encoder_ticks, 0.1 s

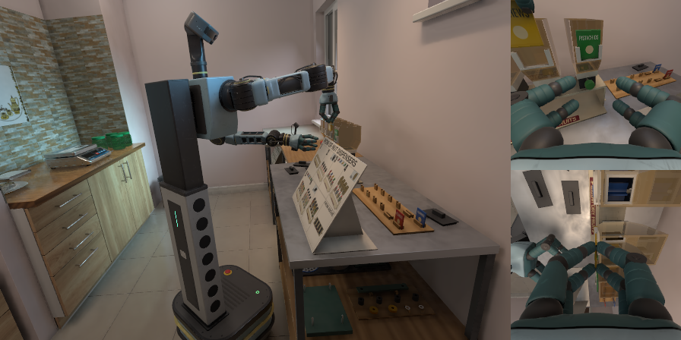R joints 100 37 -97 65 95 -92 72, 594 -275 295, 3 -3 -100, 71 -70 4, 0, tips 19 -6 131, 19 7 131, -19 7 131, -19 -7 130. L joints 39 -3 -72 72 -157 8 -76, 480 -276 196, 42 -90 -14, -91 -42 0, 48, tips 19 32 115, 19 -32 115, -19 -32 115, -19 32 115. Torso joints 752. Base. Camera -611 -977 494, 66 69 -30, 70 -71 -9
3187,2473,948,2787,3127,998,2862,0,19,-6,131,19,7,131,-19,7,131,-19,-7,130,2496,2014,1232,2868,257,2135,1181,48,19,32,115,19,-32,115,-19,-32,115,-19,32,115,752,0,0,2048

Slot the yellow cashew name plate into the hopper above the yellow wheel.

3186,2472,947,2785,3125,1000,2861,0,19,3,127,19,-9,123,-19,-8,123,-19,4,125,2496,2014,1231,2868,257,2135,1181,47,19,33,116,19,-32,115,-19,-32,115,-19,32,115,752,0,0,2048
